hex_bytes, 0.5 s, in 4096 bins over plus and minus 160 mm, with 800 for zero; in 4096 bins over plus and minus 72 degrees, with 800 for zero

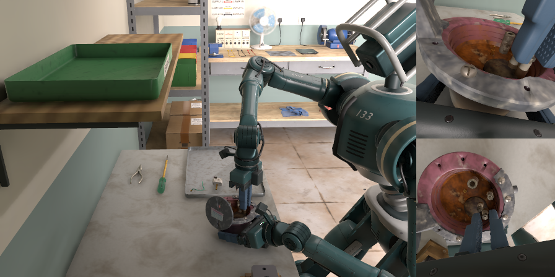R 102 604 934, 0 100 -1, 54 0 84, 13. L 70 679 926, -73 29 61, 64 -2 77, 99. Base. Camera 703, 0 39 92, 100 1 0

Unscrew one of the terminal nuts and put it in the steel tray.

7FE8137FF8017FD4F3F06800800800800800800312800800800
